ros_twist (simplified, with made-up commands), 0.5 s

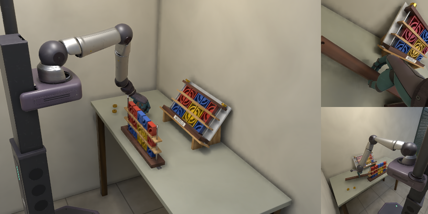R 586 155 48, 0 0 -100, 89 -45 0, 32, tips 15 23 124, 23 69 126, 6 70 125, -9 40 58, -21 40 53. Base. Camera -317 -1326 960, 51 73 -45, 83 -56 4

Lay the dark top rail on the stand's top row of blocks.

twist: {linear: {x: -0.051, y: -0.130, z: 0.153}, angular: {x: 0.00, y: -0.01, z: 0.31}}
gripper: {position: 0.017}
thumb: {thumb_x: 0.000, thumb_y: 0.000, thumb_z: 0.000}
index: {index_x: 0.000, index_y: 0.000, index_z: 0.000}
middle: {middle_x: 0.000, middle_y: 0.000, middle_z: 0.000}
ring: {ring_x: -0.002, ring_y: 0.001, ring_z: -0.003}
little: {little_x: -0.001, little_y: 0.002, little_z: -0.003}
cmd_vel: {linear: {x: 0.000, y: 0.000}, angular: {z: 0.000}}
